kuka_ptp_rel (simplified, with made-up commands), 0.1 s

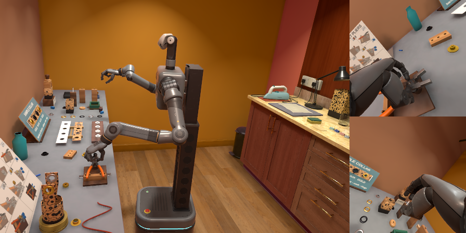R joints -13 45 13 137 16 -56 36, 528 -396 310, 57 -9 -82, 80 -14 58, 26, tips 16 25 124, 25 68 124, 6 68 124, -13 40 66. L joints -18 41 4 118 24 -64 29, 463 440 54, 0 1 -100, -97 -26 0, 8, tips 18 -28 108, 25 -60 109, 6 -45 65, -13 -42 58. Torso joints 685. Base. Camera 220 1713 809, -12 -93 -34, -99 10 9

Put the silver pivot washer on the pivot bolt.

R: GRIP(25.7)
L: GRIP(0.0)
